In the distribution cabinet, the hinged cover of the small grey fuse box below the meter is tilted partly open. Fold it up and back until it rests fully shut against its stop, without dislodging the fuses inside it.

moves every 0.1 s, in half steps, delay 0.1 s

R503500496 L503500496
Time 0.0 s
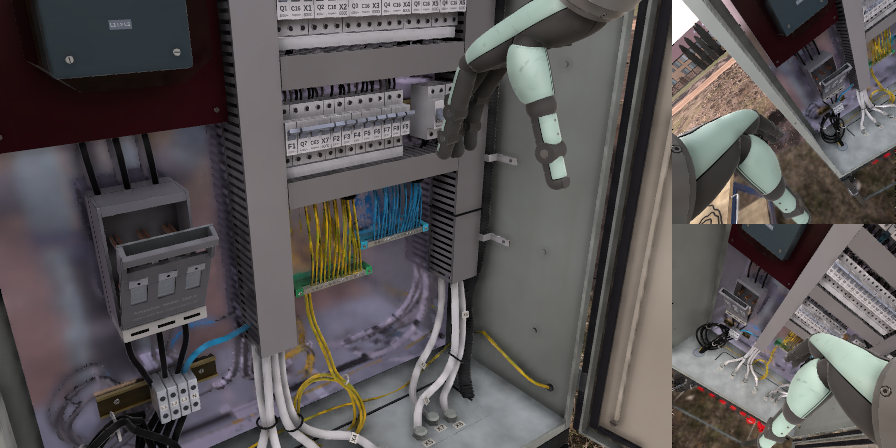C522 R533531365501600500446500584096t515488623i521606624m504606625r487607622e614532340 L439532307500600501555501416096t515512623i521394624m504394625r487393622e444539224

R488508495
R470520493503500501500
R444536491505500504500
R422550488507500505500
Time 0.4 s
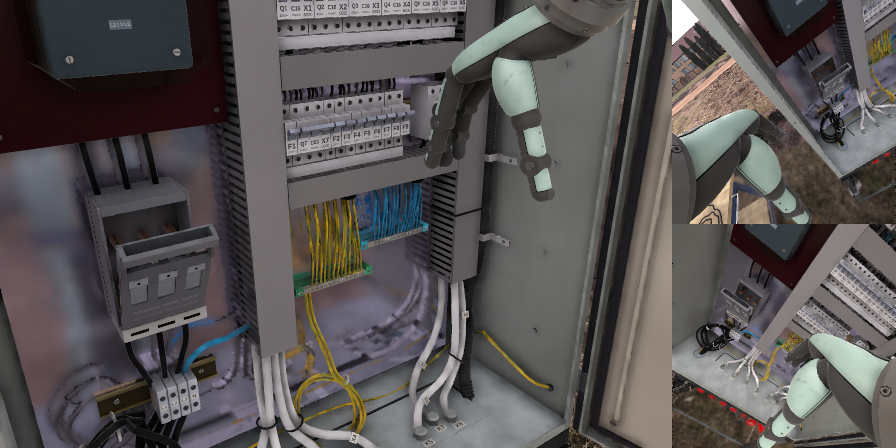C522 R529534364500600501446499584096t515488623i521606624m504606625r487607622e613532341 L440531307500600500555501416096t515512623i521394624m504394625r487393622e444539224

R408558486506498504500
R406560487506498504500e429504516
R409558488505500506500
R410556490505500506500
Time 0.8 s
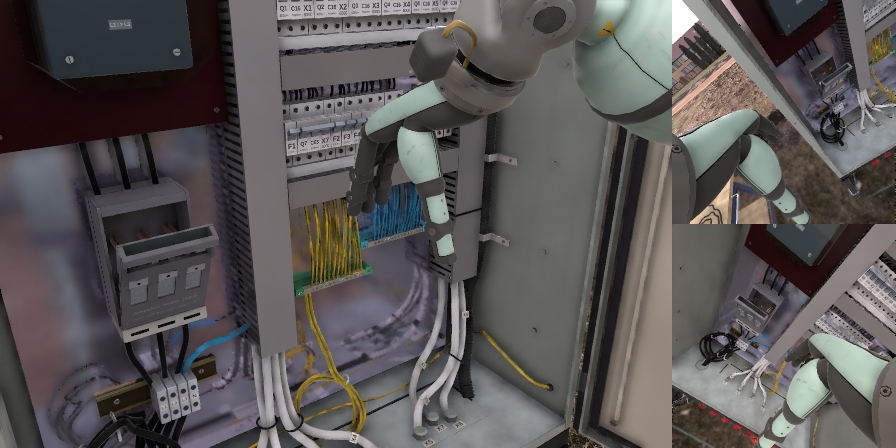C522 R510546363497600506445494583096t515488623i521606624m504606625r487607622e604533343 L439532307500600500555501416096t515512623i521394624m504394625r487393622e444539224

R410556490505498506500
R409556493507498505500
R406556496506500504500
R406554501505500504500e406520505
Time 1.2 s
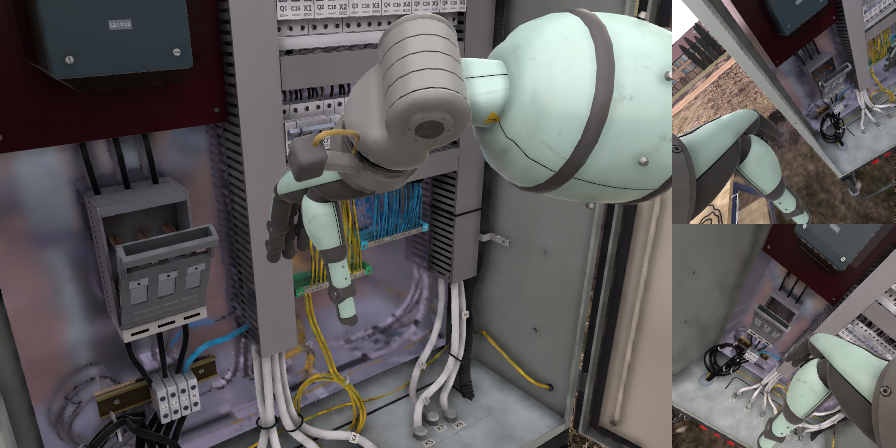C522 R490558362494599511445488583096t515488623i521606624m504606625r487607622e591533344 L440531307500600500555501416096t515512623i521394624m504394625r487393622e444539224

R411550505505500504500
R420542510505500506500
R437532517505500504500
R455518521
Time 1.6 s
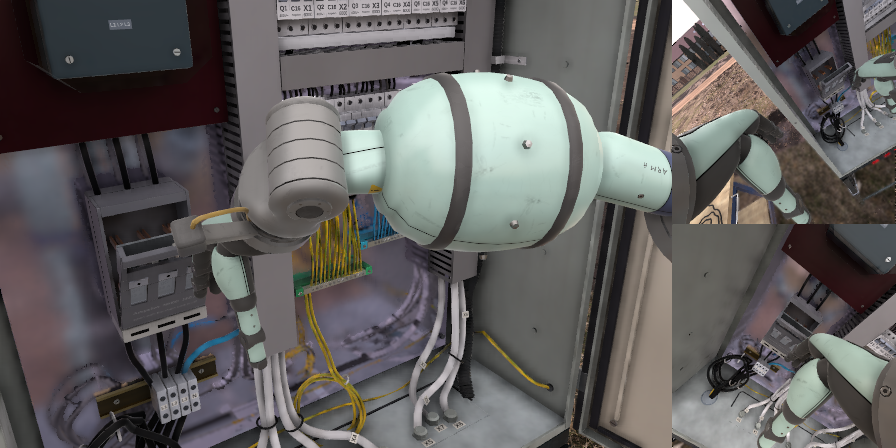C522 R471568364491599514445484582096t515488623i521606624m504606625r487607622e575536343 L439532307500600500555501416096t515512623i521394624m504394625r487393622e444539223

R475508517504498503500
hold
R503498496501500502500
hold
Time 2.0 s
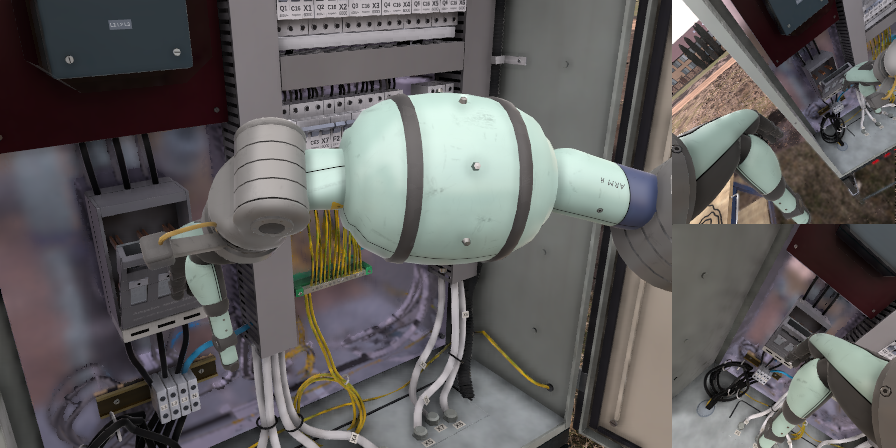C522 R466570367490598515445482582096t515488623i521606624m504606625r487607622e569538343 L439532307500600500555500416096t515512623i521394624m504394625r487393622e444539223

hold
R497496504
R489494517
R481490530
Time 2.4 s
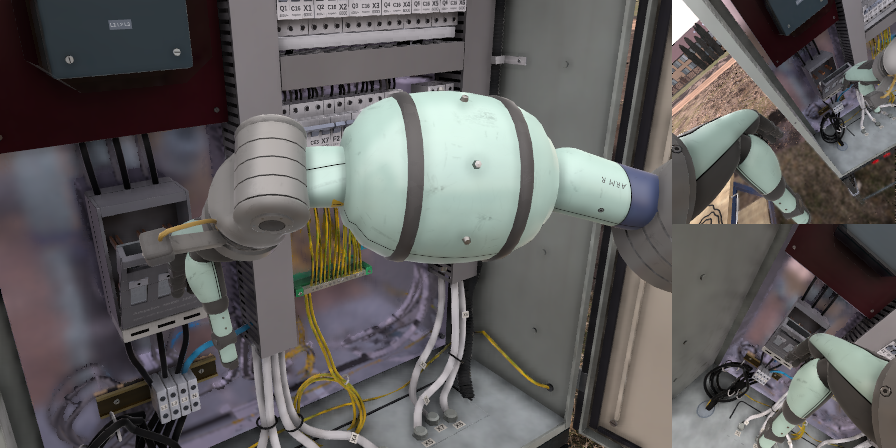C522 R466570368490598515445482582096t515488623i521606624m504606625r487607622e569539343 L440531307500600501555501416096t515512623i521394624m504394625r487393622e444539223

R478486536
R475480540
R474478540
R474480540m500503499
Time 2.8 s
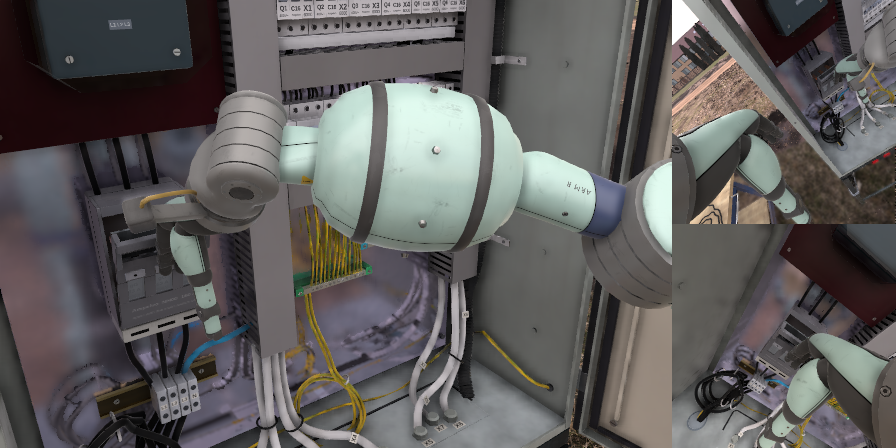C522 R461566375490598515445482582096t515488623i521606624m504604626r487607622e563541343 L440531306500600501555501416096t515512623i521394624m504394625r487393622e444539223

R475484540e431548497
R481488532m501504499e434550498
R485494523m501505499e437548496
R492496515m500501500e445542494
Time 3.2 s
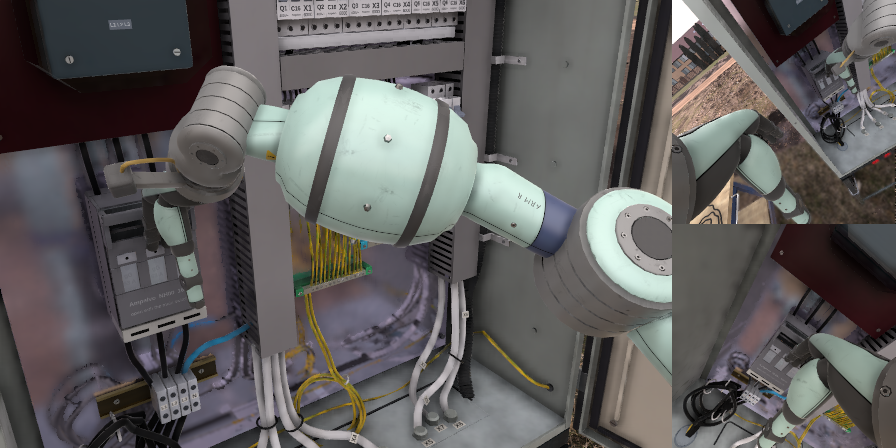C522 R455563384490599514445483582096t515488623i521606624m504607625r487607622e554547342 L439532307500600500555500416096t515512623i521394624m504394625r487393622e444539223

R497498508m500499500e453538492
R503500505e461532493
Re468526494
Rm499506499
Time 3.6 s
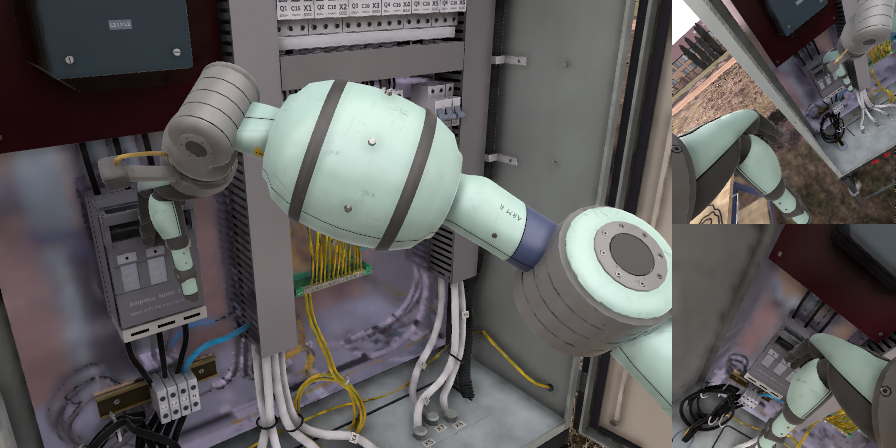C522 R454563385491599514445483582096t515488623i521606624m505601626r487607622e550550342 L440531306500600501555501416096t515512623i521394624m504394625r487393622e444539223

Rm499508499
R504502503500500500500m499509498
R511502490m499510498
R520502474m499511497
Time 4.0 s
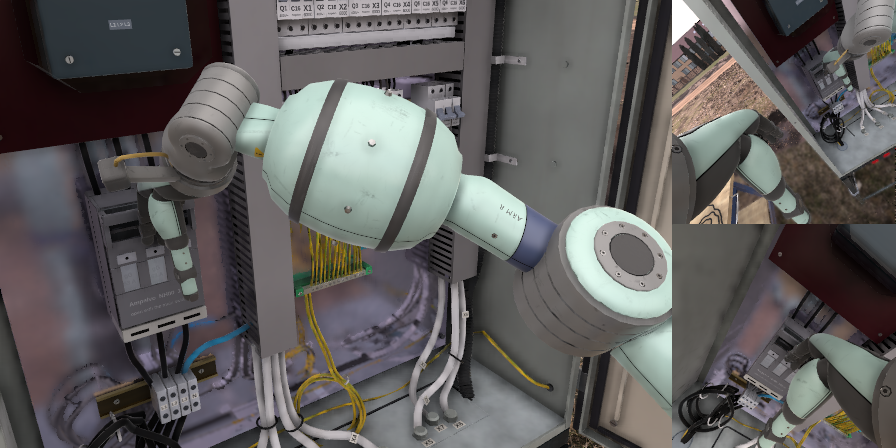C522 R454563385490598515445482582096t515488623i521606624m504602626r487607622e550550342 L440531306500600501555501416096t515512623i521394624m504394625r487393622e444539224

R534500453m499508498e522506525
R547500433m500499500e532502528
R556498420m501496501e539494523
R556496415m501495501
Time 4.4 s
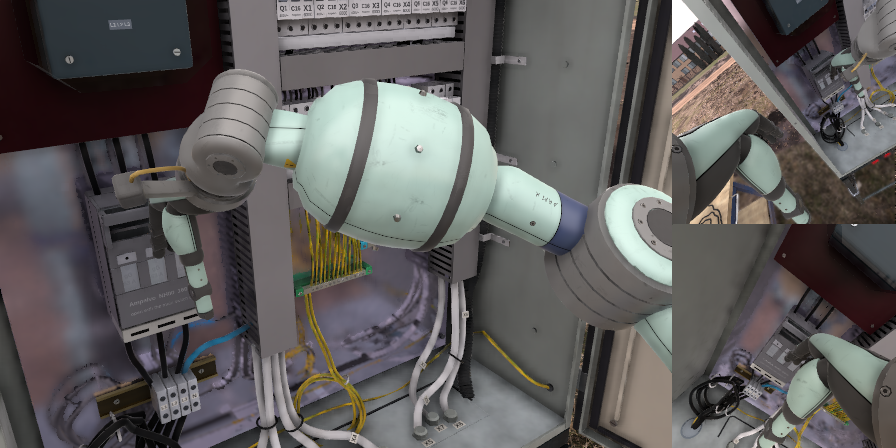C522 R461563376490598515446482582096t515488623i521606624m503611624r487607622e558547346 L439532307500600500555500416096t515512623i521394624m504394625r487393622e444540224

R549498424
R537500441
R524502463
hold
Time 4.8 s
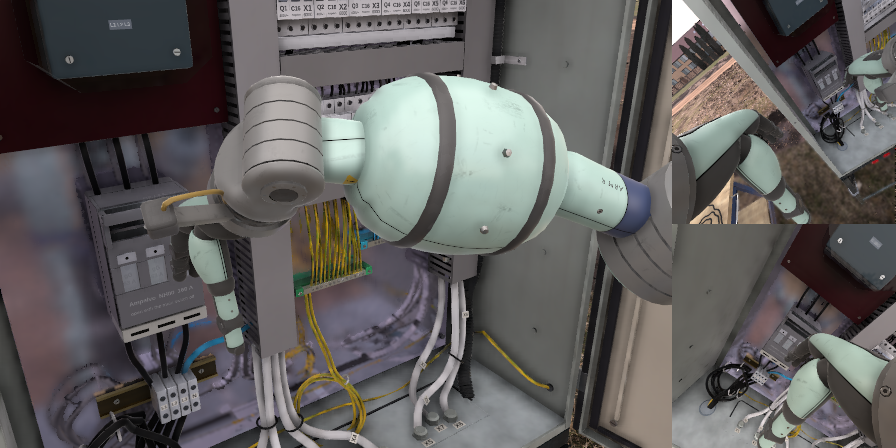C522 R469563362490598515445481582096t515488623i521606624m504607625r487607622e568543347 L440531307500600501555501416096t515512623i521394624m504394625r487393622e444539224

hold
hold
hold
hold
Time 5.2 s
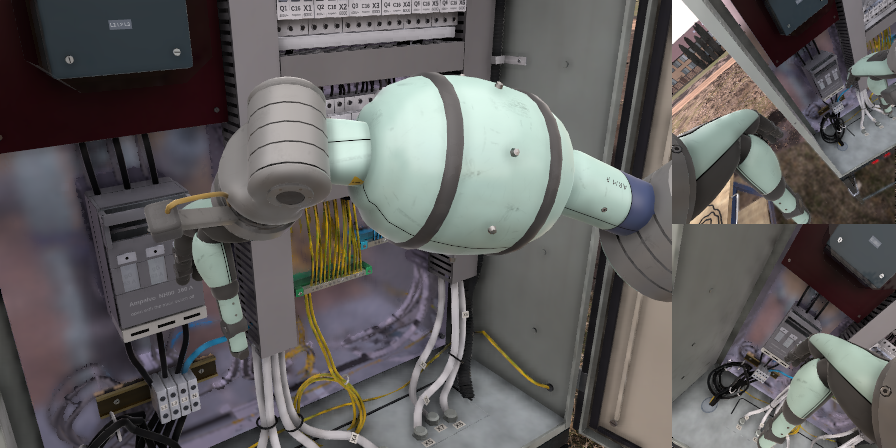C522 R470563362490598515445482582096t515488623i521606624m504607625r487607622e569542347 L439532307500600500555500416096t515512623i521394624m504394625r487393622e444539224

hold
R504498494
hold
R504498494
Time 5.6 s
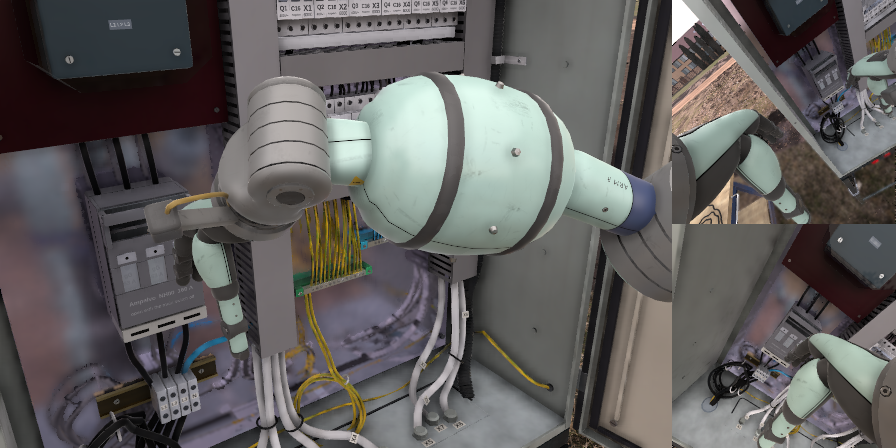C522 R470563361490598515445482582096t515488623i521606624m504607625r487607622e569542347 L439532307500600500555501416096t515512623i521394624m504394625r487393622e444539224

hold
hold
hold
hold
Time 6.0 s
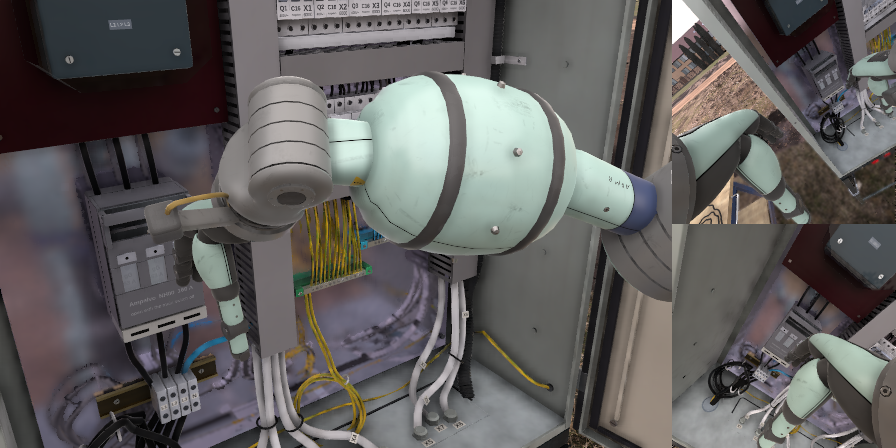C522 R470563361490598515445482582096t515488623i521606624m504607625r487607622e569542347 L439532307500600500555501416096t515512623i521394624m504394625r487393622e444539224

hold
hold
hold
hold
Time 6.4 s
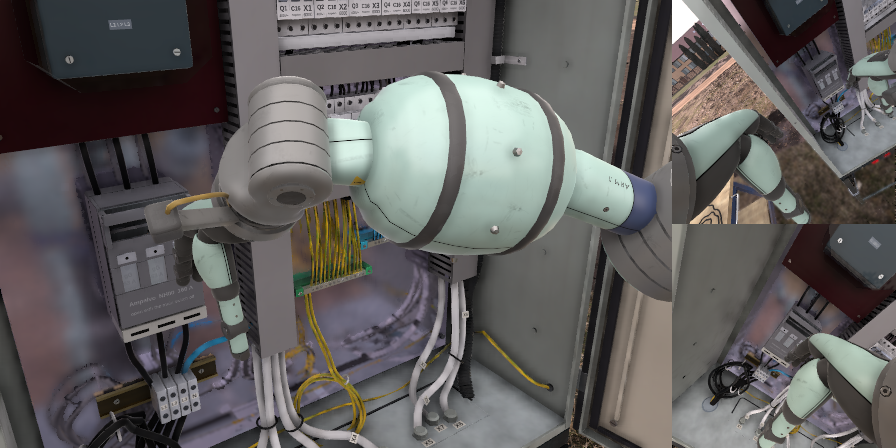C522 R470563361490598515445482582096t515488623i521606624m504607625r487607622e569542347 L439532307500600500555501416096t515512623i521394624m504394625r487393622e444539224

hold
hold
hold
hold
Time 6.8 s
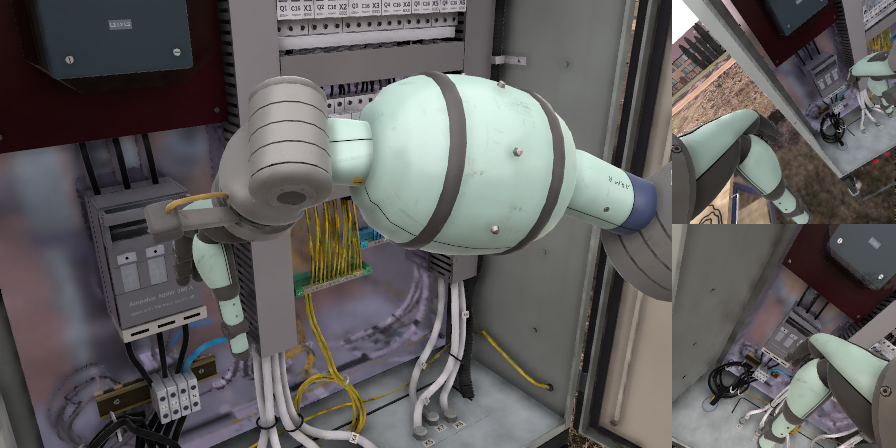C522 R470563361490598515445482582096t515488623i521606624m504607625r487607622e569542347 L439532307500600500555501416096t515512623i521394624m504394625r487393622e444539224

hold
hold
hold
hold
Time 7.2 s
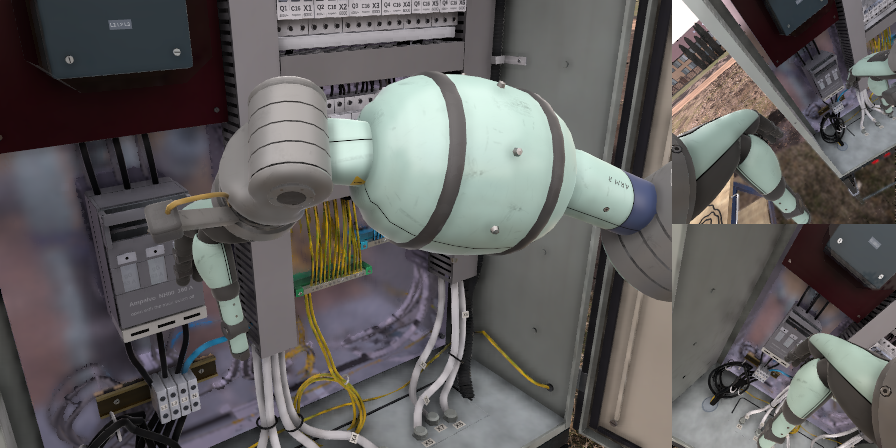C522 R470563361490598515445482582096t515488623i521606624m504607625r487607622e569542347 L439532307500600500555501416096t515512623i521394624m504394625r487393622e444539224

done
